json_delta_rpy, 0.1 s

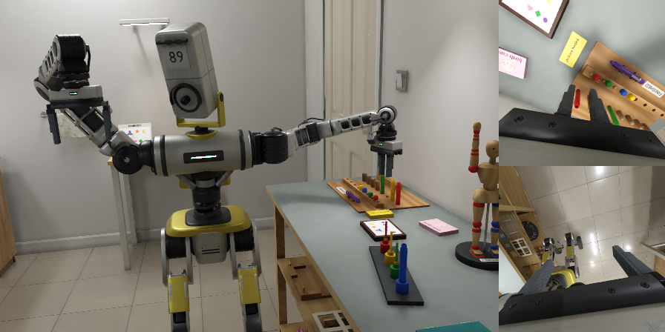R 282 -289 397, 0 0 -100, 0 -100 0, 110. L -48 643 143, 1 0 -100, -95 -30 0, 26. Base. Camera 1336 -9 559, -96 11 -24, 13 99 -5

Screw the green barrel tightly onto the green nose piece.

{"left": {"position": {"x": -24.0, "y": 8.8, "z": -1.6}, "rotation": {"roll": -0.1, "pitch": 0.1, "yaw": 10.9}}}
